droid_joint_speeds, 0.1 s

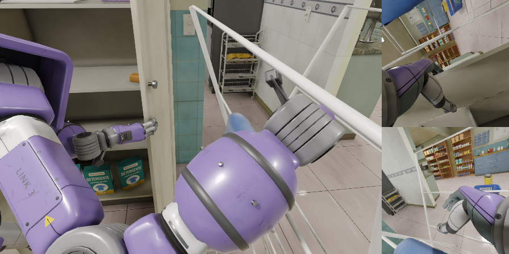R joints 1 61 58 94 -89 60 -148, 443 -559 1085, 54 55 -63, 76 -64 9, 44, tips 15 17 124, 21 76 126, 4 77 125, -12 77 121. L joints 48 10 -80 108 -58 -78 -3, 447 -62 884, 85 49 -17, -51 86 -7, 78, tips 14 -1 125, 21 -93 125, 4 -94 125, -13 -94 122. Torso joints 424. Camera -21 -641 1342, 68 51 -54, 60 -80 1

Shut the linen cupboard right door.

[0.11, -0.51, 0.36, 0.39, 0.23, -0.06, -0.24, 0.54, 0.000, 0.000, 0.000, 0.000, 0.000, 0.000, 0.000, 0.000, 0.000, 0.000, 0.000, 0.000, -0.21, 0.33, -0.15, 0.21, -0.60, -0.41, 0.03, 0.19, 0.000, 0.000, 0.000, 0.000, 0.000, 0.000, 0.000, 0.000, 0.000, 0.000, 0.000, 0.000, -0.003]
